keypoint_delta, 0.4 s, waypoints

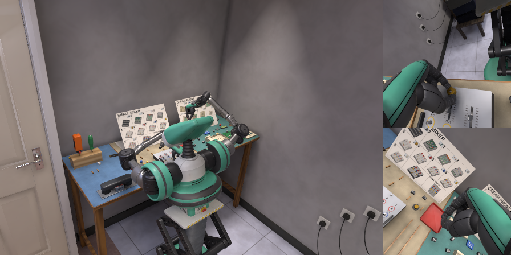R 49 772 1667, -2 100 1, -76 -2 65, 0, tips 15 42 123, 17 53 125, 7 44 68, -10 41 61, -21 41 55. L -10 1017 1467, 0 100 2, -97 0 25, 5, tips 17 -32 124, 16 -60 125, 6 -45 63, -10 -43 55, -22 -42 50. Base. Camera 1065, 4 45 89, 100 -8 0

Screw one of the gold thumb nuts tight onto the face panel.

R500500501503501496496501502t500502499i500497499m500500500r500500500l500500500 L500502500515499507486499485t498490497i502512496m500500500r500501500l500500500 B500500500
